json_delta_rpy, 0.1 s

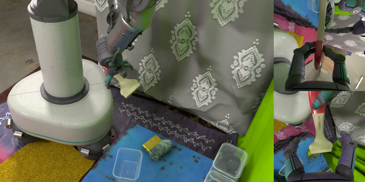R 168 -213 212, 25 43 -86, 81 39 43, 80, tips 0 -46 96, 8 46 97, -8 45 97. L 144 -154 208, -36 -79 -50, -22 -45 86, 7, tips 0 9 95, 8 -9 96, -8 -9 96. Camera 12 -887 780, 23 71 -67, 96 -26 5

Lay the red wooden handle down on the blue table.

{"right": {"position": {"x": -0.5, "y": -0.1, "z": 0.5}, "grip": 0.97}, "left": {"grip": 0.00}}
